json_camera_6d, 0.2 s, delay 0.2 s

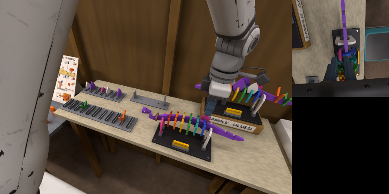R 208 44 457, -2 80 61, -37 56 -74, 13. Base. Camera 471, 1 -79 -61
{"arm": {"position": [0.208, 0.044, 0.457], "rotation": [0.931, 0.233, -0.283, -0.366, 0.559, -0.744], "gripper": 0.013}, "base": [0.000, 0.000, 0.000]}

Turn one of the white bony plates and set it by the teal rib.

{"arm": {"position": [0.161, 0.008, 0.471], "rotation": [0.980, 0.132, -0.152, -0.201, 0.591, -0.781], "gripper": 0.022}, "base": [0.000, 0.000, 0.000]}
